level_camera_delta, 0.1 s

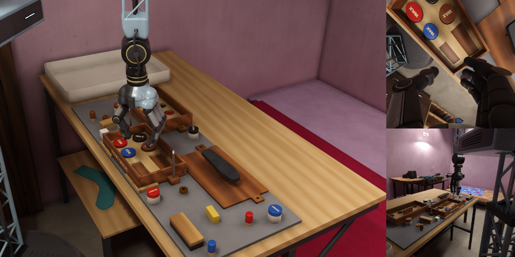R -153 722 1184, 0 100 -1, 98 0 -21, 55, tips 0 -40 176, 30 38 178, 0 38 178, -30 38 178. Camera 891, 1 51 86, 100 -2 0

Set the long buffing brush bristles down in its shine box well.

R526500452501487500499t500499500i500500500m500500500r500500500
